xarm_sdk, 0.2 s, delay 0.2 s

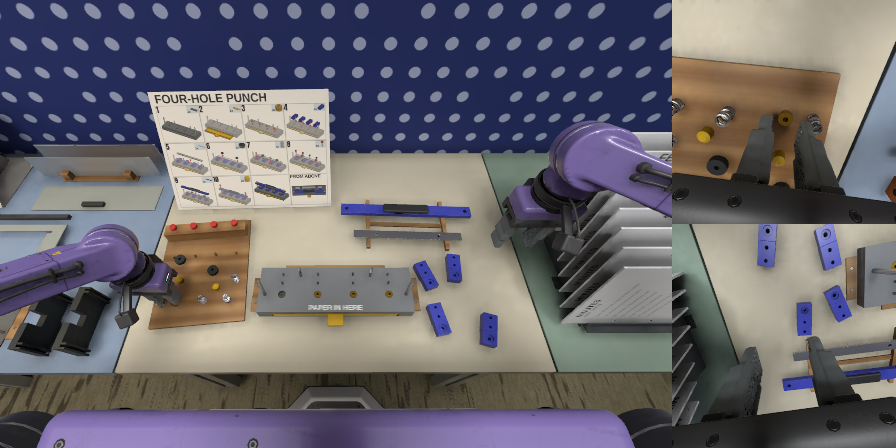R 410 -323 218, 0 0 -100, -1 100 0, 46. L 359 365 53, 0 -1 -100, 0 100 -1, 24. Base. Head 0 57. Camera 120 0 716, 54 0 -84, 0 -100 0
right.set_servo_cartesian([410.0, -323.4, 218.0, 179.9, 0.2, -179.6])
right.set_gripper_position(417)
left.set_servo_cartesian([358.9, 365.1, 53.4, -179.5, 0.1, -180.0])
left.set_gripper_position(213)
base.move(0.0, 0.0, 0.0)
head.move(-0.1, 57.2)

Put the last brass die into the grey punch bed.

right.set_servo_cartesian([410.1, -323.9, 217.8, 179.8, 0.3, -179.5])
left.set_servo_cartesian([358.6, 367.0, 44.2, -179.8, 0.1, -179.9])
base.move(0.1, 0.0, 0.0)
